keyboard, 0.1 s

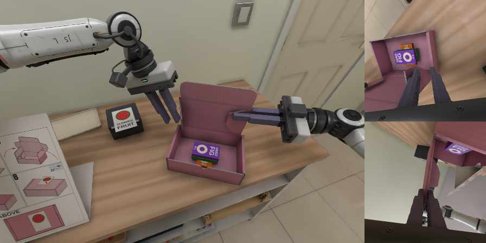R 161 317 351, -97 9 24, -22 18 -96, 9. L -32 344 362, 34 94 -3, -91 34 23, 23. Base. Head 6 45. Camera 499, 0 70 71, 100 0 0

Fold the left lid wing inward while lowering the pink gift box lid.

R> a2 f3 s9 i5 l1 x7 L> a2 f5 s6 i1
